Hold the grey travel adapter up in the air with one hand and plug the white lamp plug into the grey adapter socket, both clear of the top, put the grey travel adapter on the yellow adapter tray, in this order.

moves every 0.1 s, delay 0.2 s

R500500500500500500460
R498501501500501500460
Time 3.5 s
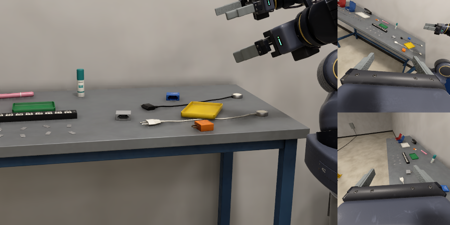C515 R533532627406530486485500599110e661499609 L541537512453537580579476557110e640484470

R495504501499503499460
R489510503498507498500
R482516504497512496461
R477520506496515495500
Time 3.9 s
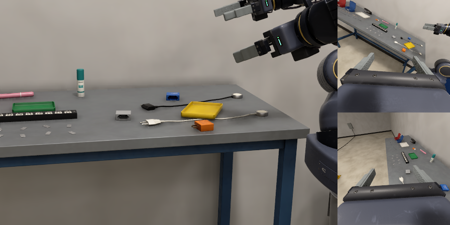C515 R531534628406532490490502600093e659498610 L541537512453537580579476557110e640484470

R474522507496517495500
R472525507496519495500
R473525507496519495500
R474525507496518494500 L501499500
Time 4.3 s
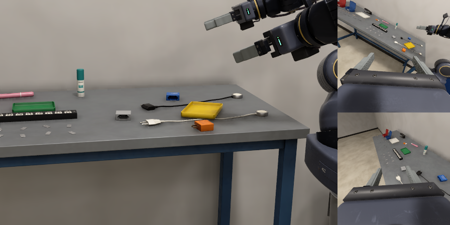C515 R520544631408539510514507599069e646491615 L541537512453537580579476557110e640484470

R473525507496519494500
R473524507496519495500
R474524506495518495500
R474524506495518495500
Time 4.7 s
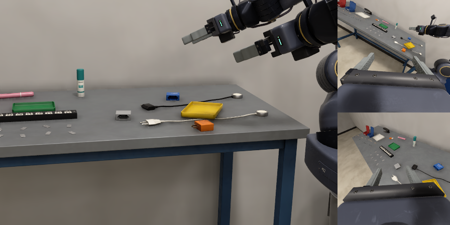C515 R510553633416546529538511592069e630486619 L541537512453537580579476557110e640484470

R474525506496519494500
R475525506496519494500
R476524506496518495500
R476524505496518495500
